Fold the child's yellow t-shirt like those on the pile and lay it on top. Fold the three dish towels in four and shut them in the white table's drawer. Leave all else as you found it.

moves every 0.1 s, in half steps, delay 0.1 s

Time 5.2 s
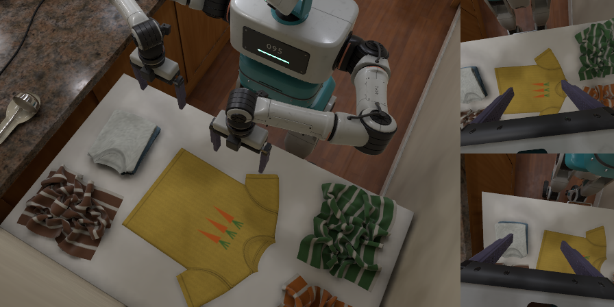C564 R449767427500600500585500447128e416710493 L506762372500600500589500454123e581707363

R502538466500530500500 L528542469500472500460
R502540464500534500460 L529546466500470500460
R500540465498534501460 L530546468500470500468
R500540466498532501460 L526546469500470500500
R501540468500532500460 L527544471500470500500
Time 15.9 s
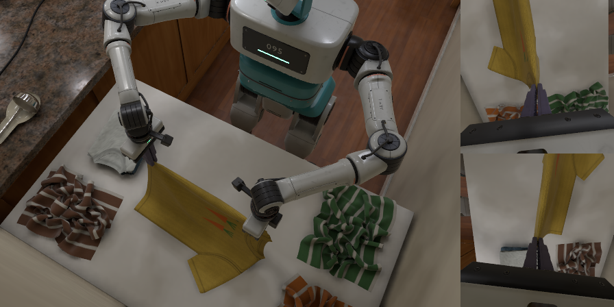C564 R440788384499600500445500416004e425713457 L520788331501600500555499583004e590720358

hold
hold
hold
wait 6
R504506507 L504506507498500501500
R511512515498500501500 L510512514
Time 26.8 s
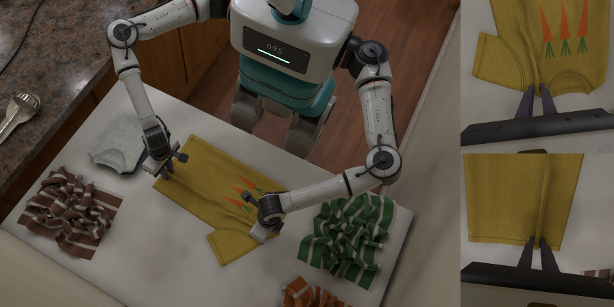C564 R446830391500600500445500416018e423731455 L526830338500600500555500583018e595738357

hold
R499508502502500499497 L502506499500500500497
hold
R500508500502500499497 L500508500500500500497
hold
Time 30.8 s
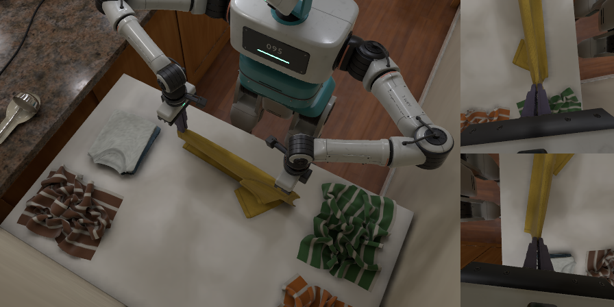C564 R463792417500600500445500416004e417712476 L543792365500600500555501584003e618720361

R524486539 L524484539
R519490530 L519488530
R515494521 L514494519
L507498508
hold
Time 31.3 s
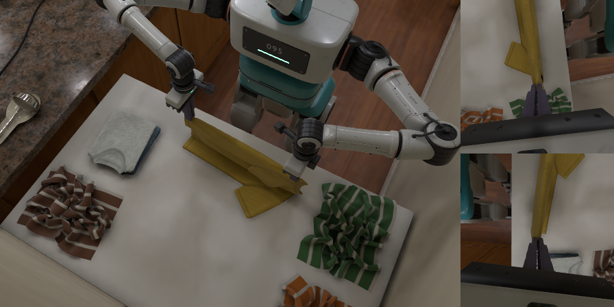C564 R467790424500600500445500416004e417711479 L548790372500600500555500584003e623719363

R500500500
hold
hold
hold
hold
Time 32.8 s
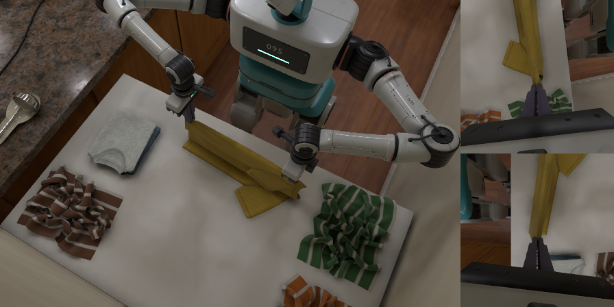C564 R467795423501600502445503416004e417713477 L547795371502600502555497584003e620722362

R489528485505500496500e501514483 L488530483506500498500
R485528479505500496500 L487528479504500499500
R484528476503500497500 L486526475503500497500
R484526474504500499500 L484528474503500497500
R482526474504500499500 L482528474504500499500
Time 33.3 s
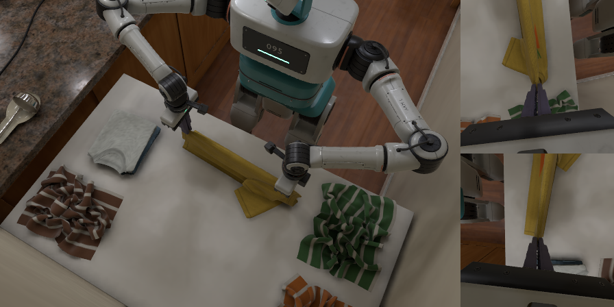C564 R463803417504600507445508417004e418717471 L543803365505600507555492583003e614725359

R484528476503500497500 L484528476504500499500e473506494
R485528477503500497500 L485526477503500497500
R485528479505500496500 L487526479505500496500
R485528479505500496500 L487528479505500496500
R487528479503500497500 L487530477503500497500
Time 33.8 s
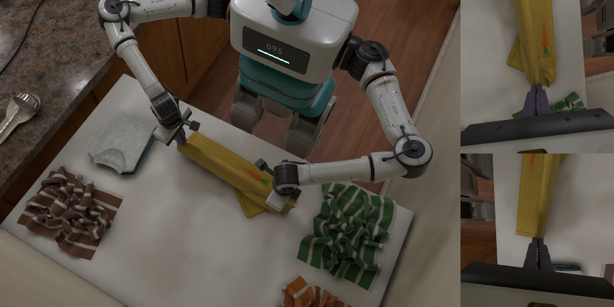C564 R459811411508599512446514417004e419722466 L539811358508599512554486583003e607728358

R487528479503500497500 L487530479503500497500
R485528479504500499500 L485528479504500499500
R485528477506500498500 L485528479504500499500
R485526477505500496500 L485526477505500496500
R485526477505500496500 L485526477505500496500
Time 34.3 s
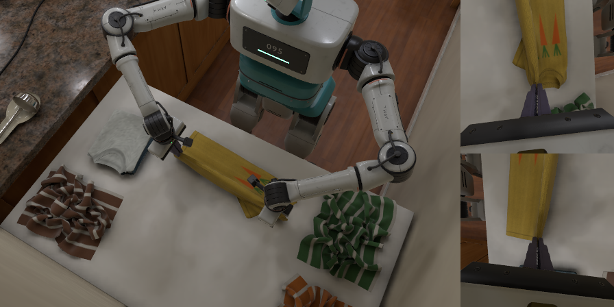C564 R454819405511598517446520418004e421727459 L535819352511598517554480582003e598733357

R487526477505500496500 L485526477505500496500
R484526476505500496500 L487526477505500496500
R484526476505500496500 L486526475505500496500
R485524477505500496500 L484524476503500497500
R488518483 L488518481503500497500
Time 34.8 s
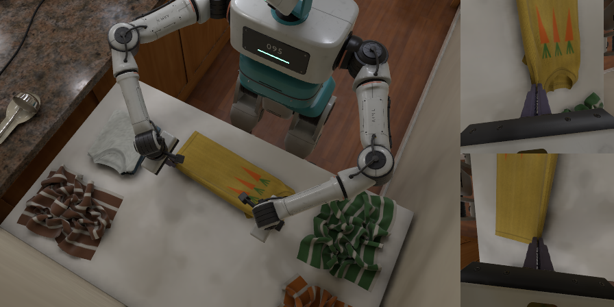C564 R450826398515596522447527419004e425734451 L531826346514596522553474581003e588739357

R493512490502500499500 L492512488
R496506495
hold
hold
hold
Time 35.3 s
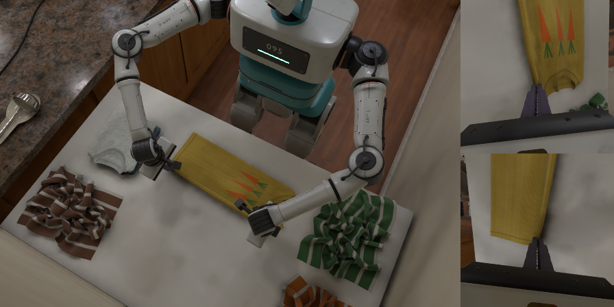C564 R449828397515596523447528420004e426735450 L530828344515596523553473580003e585740358

R497500497 L499500496
R496500495 L496500493
R496500495 L493500492
R496500495 L493502492
hold
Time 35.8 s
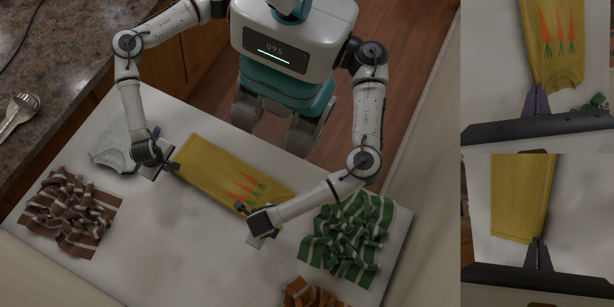C564 R448828396515596523447528420004e427735449 L529828342515596523553472580003e583741358

R499500498 L499500498
hold
hold
R500500500500500500536 L500500500500500500536
hold
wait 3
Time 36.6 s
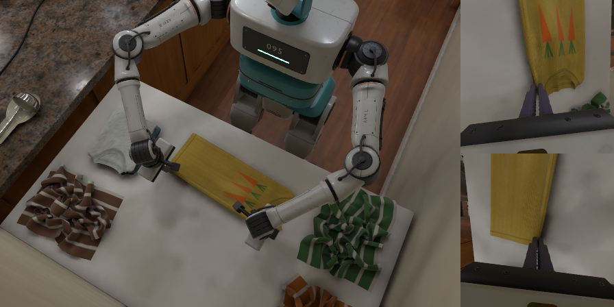C564 R448828396515596523447528420008e427735449 L528828342515596523553473580028e583741358

hold
hold
hold
R499498498 L500498500
R499486496 L498486494
R496470493 L495470491
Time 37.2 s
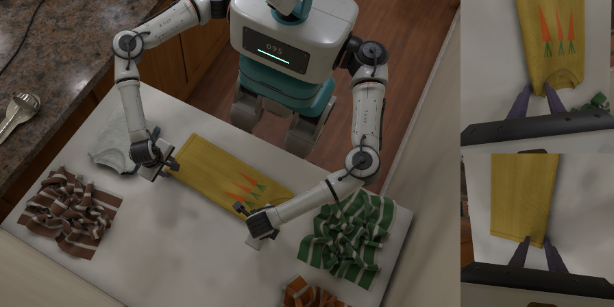C564 R448827395515596523447528420040e427735449 L528827342515596523553473581039e583740358

R493458492e501474498 L493458490e496490499
R493456490500498500500 L493456492500498500500e496474499
R497466490498490499500 L496466499496488501500e510468497
R502480493497480497500 L496478507490478503500e530480495
R508486491496474495500 L498486520489472503500e540486494
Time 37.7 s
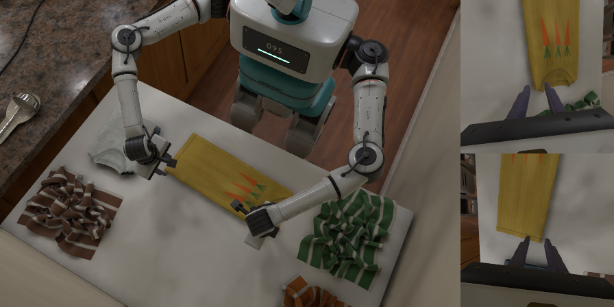C564 R447817393514596523454527415040e427730448 L527817341512597521545476586039e585734357

R513486488494472495500 L496486528489468503500e543482497
R517488487494470495500 L497488539489468503500
R521490487494470495500 L497490547489470503500
R524492484494472495500 L495492552489468505500
R526492482494472495500 L493492554489468505500
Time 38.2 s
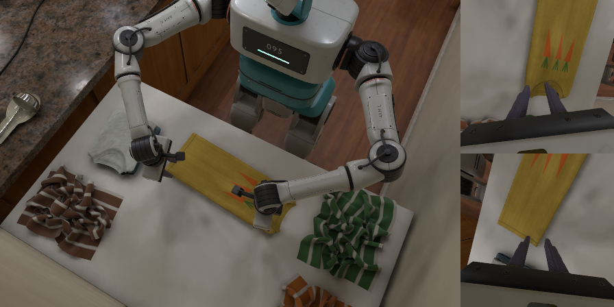C564 R452814389513597521481523405040e429729446 L526814352503599511518489598039e596730357

R528494481495472497500 L495492558489468503500
R530494483494472495500 L493494559489468503500
R532494482494472495500 L490496557489468503500
R532496480494472495500 L490496557489468503500
R532498480494472495500 L488496552489468505500
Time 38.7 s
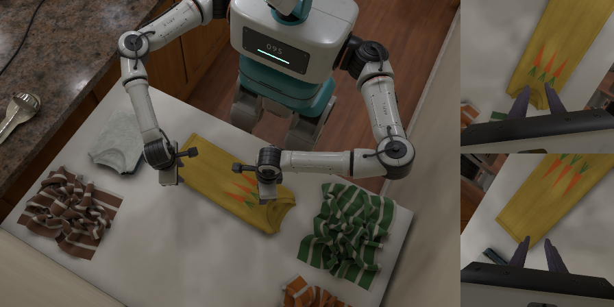C564 R461812384511597520509519402040e434729441 L523812368497600498488501599039e597726357

R532500482494472495500 L487498548489470505500
R534502481494470495500 L486500544493470504500e467492502
R538502480494468495500 L484502543497468503500e467492502
R544504478494468493500 L482504543499468504500
R547506477494468493500 L478506544502468506500
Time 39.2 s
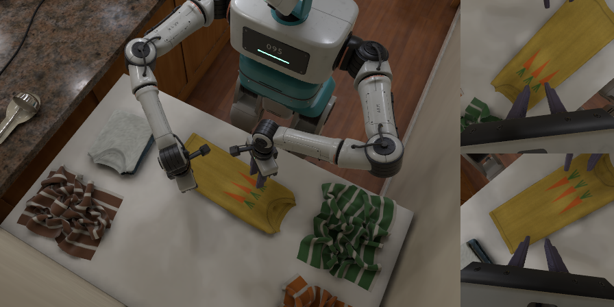C564 R471813378510598518538513409040e439731435 L519813381494599491459506591039e589724357

R551508474494466495500 L476508545500468506500
R551510474494466495500e539502469 L476510545500468506500
R549512477494468495500e536506473 L477512542500468506500
R548514479494468495500e534510475 L479514540500470506500
R542516481494468493500 L481516533500470506500
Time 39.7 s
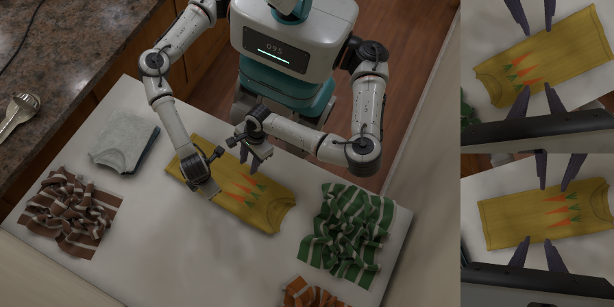C564 R485816371509598516566506425040e449733428 L513816393492599488433503574039e577727359

R535516483494468493500 L483516526500468506500
R524518489496468495500 L489518518499470504500
R515520493497472497500 L493520511499474504500
R505528496497484497500 L497528505499484502500
R502534499498494499500 L501534502
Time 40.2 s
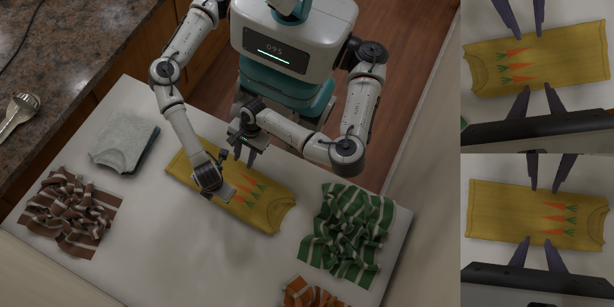C564 R491821368510598515583500445040e454738425 L510821397491599485416501555039e571733361

R500530500 L500530500
R500520500 L500520500
R500510500 L500512500
hold
hold
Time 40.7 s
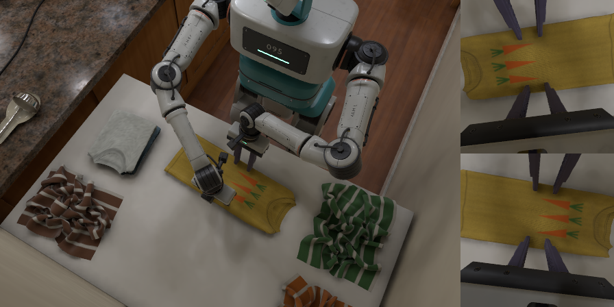C564 R491826368510598515584500445040e455740425 L510826398491599485416501555039e570736361

hold
R500508500 L499504498501500502500
R501514502 L498510499
hold
R500502500 L500504500
hold
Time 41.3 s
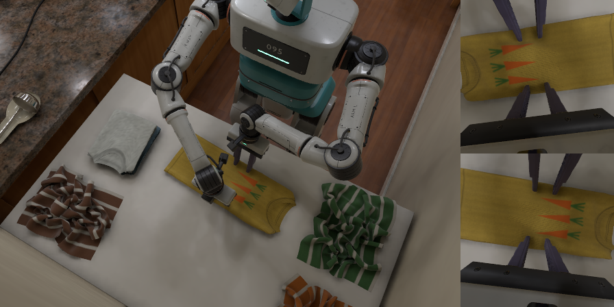C564 R491828369510598514584500445040e455741425 L510828397490598486416500555039e570737361

L500500500
L500500500
R501502502 L500502500
R501504502 L500504500
R500506500 L500506500
R500506500 L499506498
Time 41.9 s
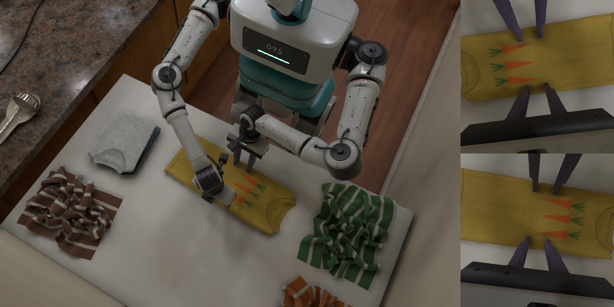C564 R491829369510598515584500445040e455742425 L510829397490598486416500555039e570737361

R501506502 L499506498
R501506502
L500504500
hold
L499504498
hold
R500506500
L499506498
hold
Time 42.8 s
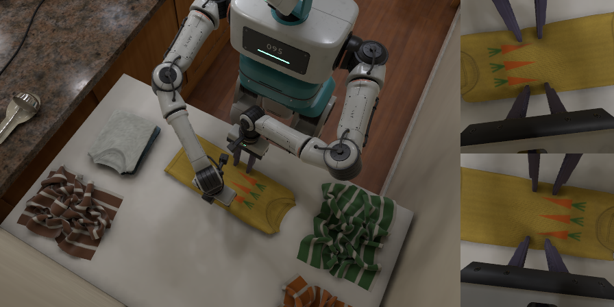C564 R491830369509599514584500445040e455742425 L510829397490598486417500555039e570738361

hold
R501504502500500500497 L499504498500500500497
hold
R500506500
L500506500500500500497
R500506500500500500497 L500506500500500500497
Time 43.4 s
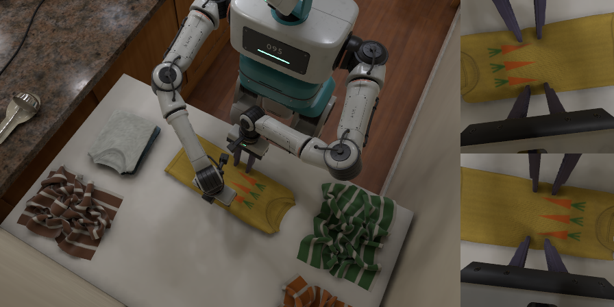C564 R491830369509599514584500445037e455742425 L509829397490598486417499555036e570738361

hold
R500506500502500499497 L501504498500500500497
hold
R501508502500500500497 L501506498500500500497
hold
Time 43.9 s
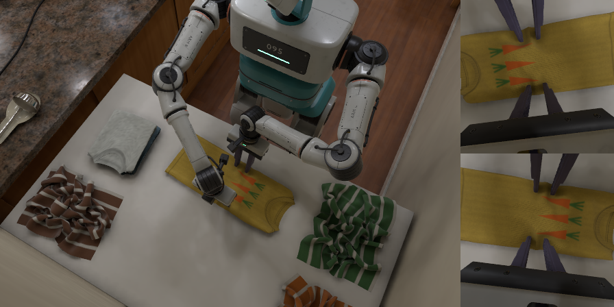C564 R491830369509599514584500445030e455742425 L509829397489598486417499555028e571738361

R500506500500500500497 L500506500499500498497
hold
R498506501502500499497 L500506500500500500497
hold
R501508502500500500497 L501506498500498500497
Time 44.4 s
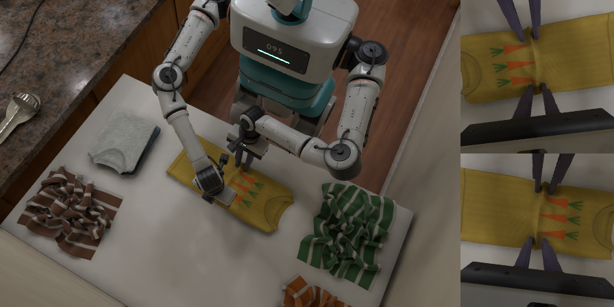C564 R491829369509598515584500445025e456742425 L509829397489598486417499555023e570738361

hold
R500506500500500500497 L502506499499500498497
hold
R500508500499500498497 L501506498500500500497
hold
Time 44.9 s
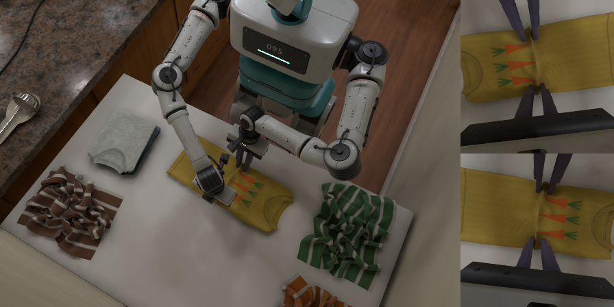C564 R491830369509599514583500445017e455742425 L509829397490598486416499555016e570738361

R498506501502500499497 L502506499500500500497
hold
R500508500500500500497 L501508498501500498497
hold
R499508502500500500497 L500506500500500500497
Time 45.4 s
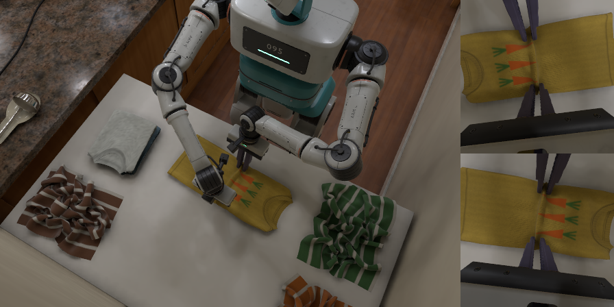C564 R491830369510599514583500445014e455742425 L509829397490599486416499555012e571738361

hold
L501506498500500500497
R500508500502500499497
hold
L501508498
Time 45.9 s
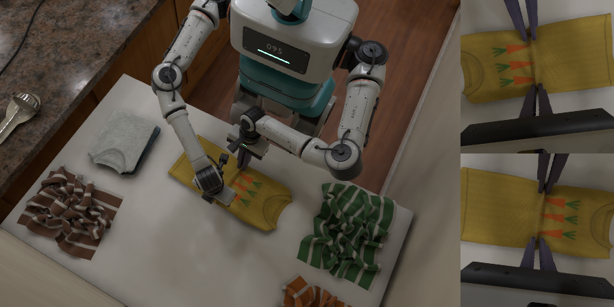C564 R491829369510598514583500445011e455742425 L509829397489598486417499555007e571738361

hold
hold
R500508500500500500494
R501508502500500500494 L502506499
hold
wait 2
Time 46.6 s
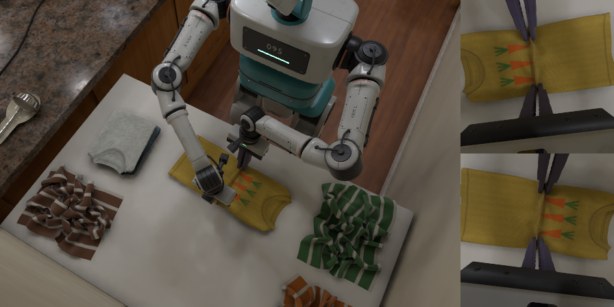C564 R491829369510599514583500445007e455742425 L509829397489598486416499555007e571738361

L501506498499500498500
hold
hold
R500498500 L502496499
R498486501 L502484499
R498470501 L499470498
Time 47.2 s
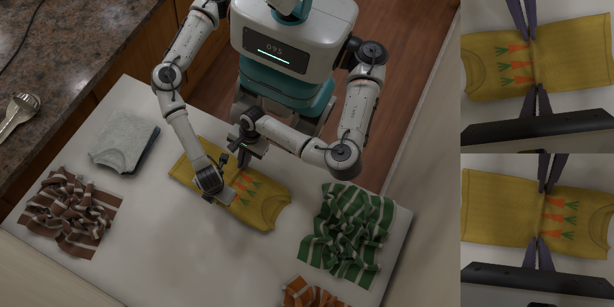C564 R491828369510598514583500445007e455741425 L510828397490599486416499555007e571737361

R500456500 L500458500
R500452500 L501454502
R499454498 L500454500
R499452498 L500454500499500498500
R500450500502498499500 L500452500
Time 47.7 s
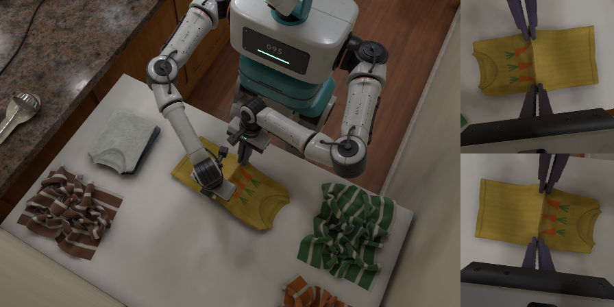C564 R491815369510599514583500445007e453735426 L510815397490599486416500555007e572730360

R498450501 L500450500e504464501
R500450500 L500450500
R502448499 L500450500
R500448500 L500448500
R500444500 L500444500
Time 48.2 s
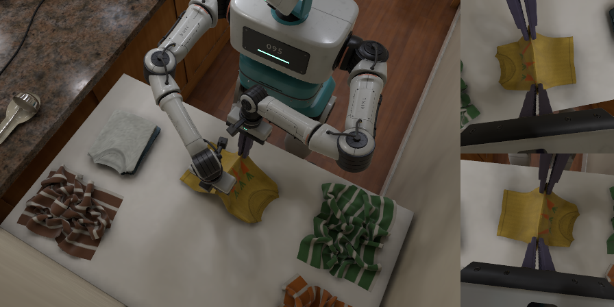C564 R491801369510598515584500446007e452727426 L510801397490598486416500555007e574721360

R500442500 L500442500
R500442500 L500442500
R500442500 L500444500
R500444500 L500446500
R500446500 L498446501
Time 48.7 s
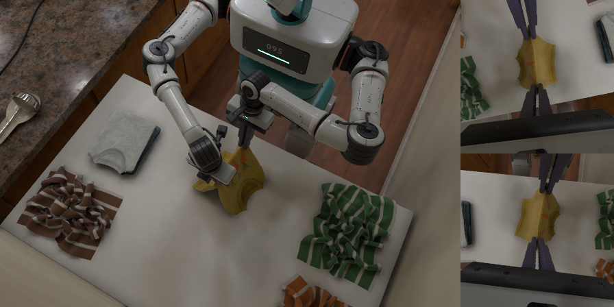C564 R491784369510598515584500446007e453719427 L510784397490598486416500555007e576713362

R495446497499504498500 L497446497499504496500
R488448495497508497500 L493446492496508495500
R476450490497510497500 L485450484496510495500
R468456485496512495500 L478456477496512495500
R461466482496516493500 L477466472494514493500
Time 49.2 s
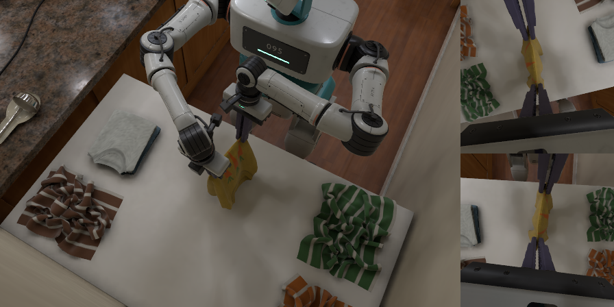C564 R486770367514598511580496439007e452713429 L507770394493598484421505561007e575707364

R457476484493518492500 L474476470494516493500
R452482481491520492500 L471482465491520492500
R449486478491522492500 L468486462491522492500
R447490478491522492500e476496518 L465490460491520492500
R447494478491520492500 L464494459489520493500
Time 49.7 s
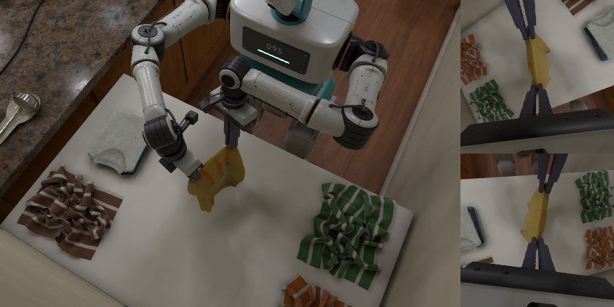C564 R473765361523597501566485426007e445713434 L498765384497597478434515574006e568705367

R448496480490520495500 L464498459489522493500
R452500481490522495500 L467500460490522495500
R452500481489522493500 L467500460490522495500
R452500479489522493500 L465500460488522495500
R451502482490522495500 L465500460488520495500
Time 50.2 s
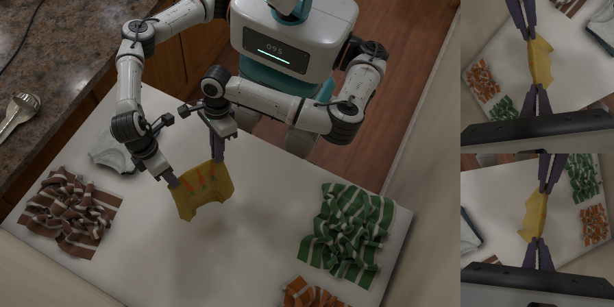C564 R459765356528595486548474416007e438715439 L488765372498595469452527584006e561705370

R452502481488522495500 L465500460488520495500
R454500480488520495500 L464500459489522497500
R455498482488520495500 L463500459489522497500
R455498482489522497500 L463500459489522497500
R455500482489522497500 L463500459489520497500
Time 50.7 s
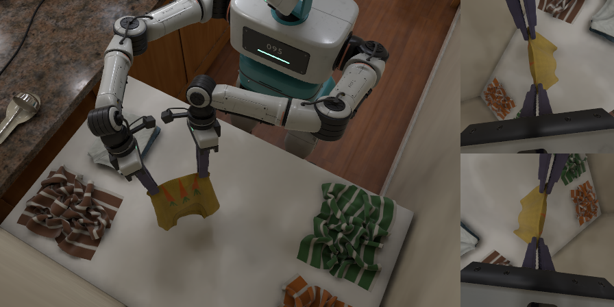C564 R446765351527592470529463412006e433717444 L478765361495591460472537588006e555707373

R455500482489520497500 L463500459487520498500
R457500482487520498500 L463500459487522498500
R457500484487522498500 L461500460489522499500
R460500485489522497500 L463500461489520499500
R469500486491516498500 L472498469489516499500
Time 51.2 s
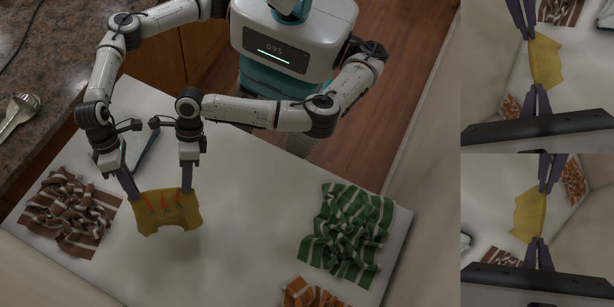C564 R434765346522587455510452413006e428719450 L468765350489587452490547588006e550709376

R479500492494510500500 L482500480494510500500
L491500490
L497500497498502501500
R500500500
hold
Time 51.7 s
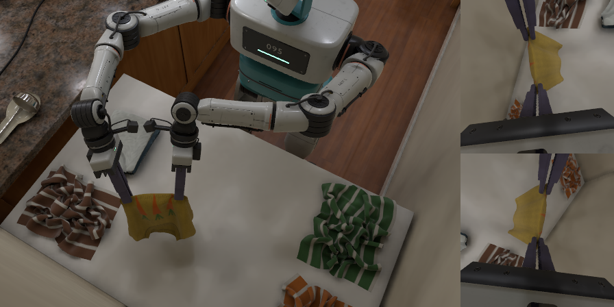C564 R431765345520585452506450414006e427720451 L465765347486585449495550586006e549709376

hold
hold
hold
hold
hold
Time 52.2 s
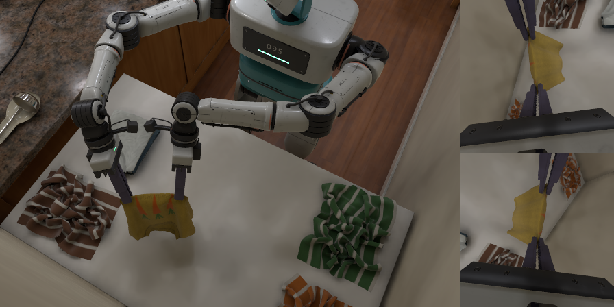C564 R431765345520585452506450414006e427720451 L465765347486585449495550586006e549709376

hold
hold
hold
hold
hold
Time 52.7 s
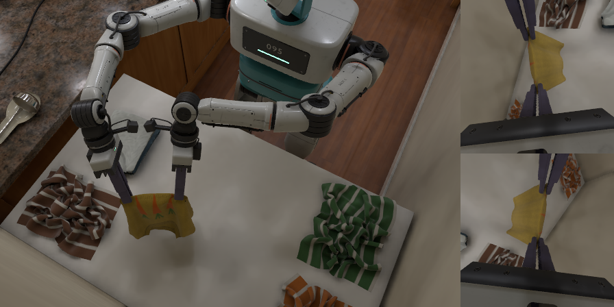C564 R431765345520585452506450414006e427720451 L465765347486585449495550586006e549709376

B500500497
B502500486
R498500501499500498500 B504500472
L497500503 B505500466
B504500475
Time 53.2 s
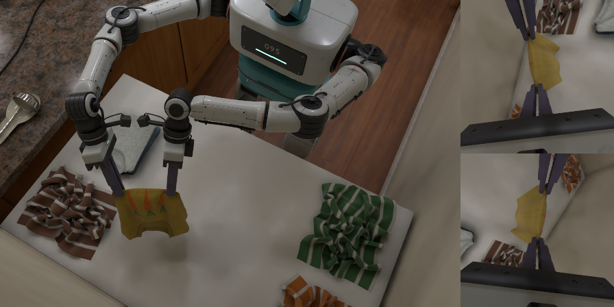C564 R421765353517585451500450413006e425720458 L455765352483585451501550586006e541709375

B502500490
L505498496 B500500498
B500500499
B500500496
B501500494
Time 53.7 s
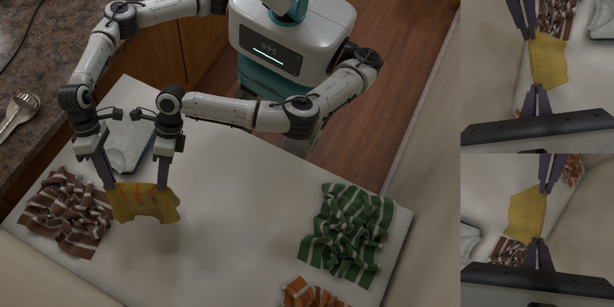C564 R418765355516585450497450413006e424720461 L452765354481585451503550586006e539709375

B501500492
B502500491
B502500489
B502500488
B502500487
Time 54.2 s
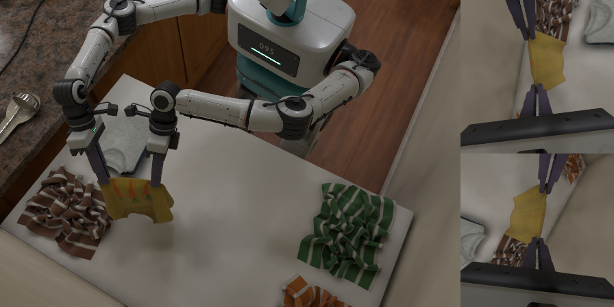C564 R413765360514585450494450414006e423720465 L447765357479585452506550586006e535709375

B502500486
B502500485
B502500485
B503500484
B503500483
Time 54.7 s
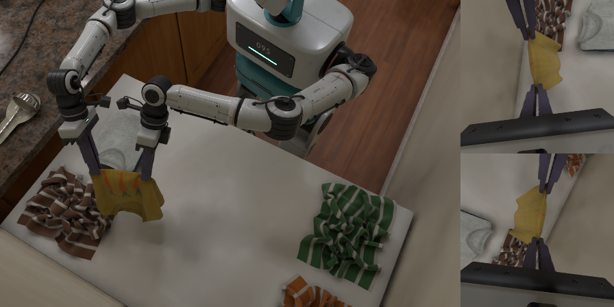C564 R406765367511585449489450414006e422720471 L440765362477585453511550586006e528709375

B503500483
B502500483
B502500483
B503500483
B503500484
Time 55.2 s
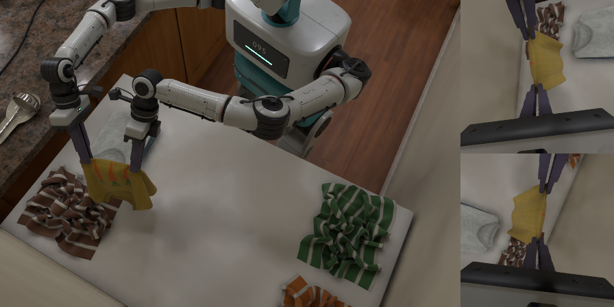C564 R398765375508585448483450415006e421720479 L432765369474585455517550585006e521709375

R499500498502500499490 B502500485
B502500485
B502500485
B502500486
B502500488
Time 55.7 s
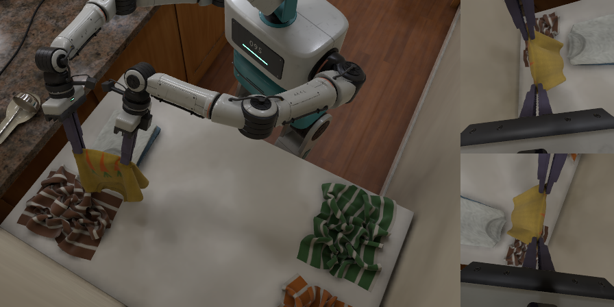C564 R392765383505586448478451416006e422720484 L425765374471585456522550584006e514709376

B502500490
B502500491
B501500492
B501500493
B501499495
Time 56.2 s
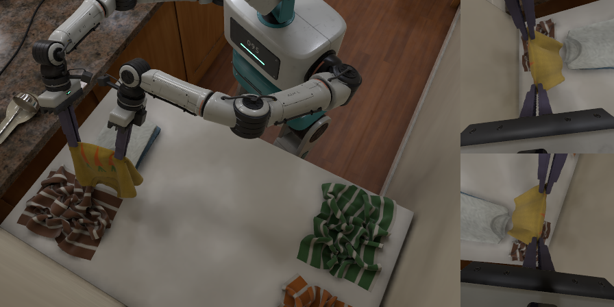C564 R388765388503586448475451417006e421720488 L421765378470585457525550583006e510709376

B501500496
hold
hold
B500500499
B500499498
